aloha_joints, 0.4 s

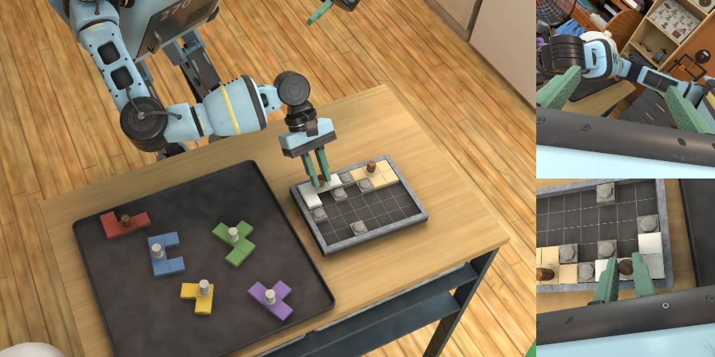R joints 97 20 -72 89 -149 90 75, 660 -109 879, 62 -15 -77, -25 -97 -1, 18. L joints 67 31 -18 135 -91 58 13, 404 46 1125, 18 -98 -7, -91 -19 36, 110. Torso joints 379. Base. Camera 1185 -785 1984, -43 43 -79, 70 72 0
[1.166, 0.544, -0.319, 2.362, -1.586, 1.011, 0.221, 1.00, 1.696, 0.345, -1.248, 1.549, -2.608, 1.568, 1.314, 0.17, 0.379, 0.000, 0.000, 0.000]

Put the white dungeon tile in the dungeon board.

[1.166, 0.544, -0.319, 2.362, -1.586, 1.011, 0.221, 1.00, 1.690, 0.345, -1.252, 1.546, -2.613, 1.561, 1.317, 0.00, 0.379, 0.000, 0.000, 0.000]
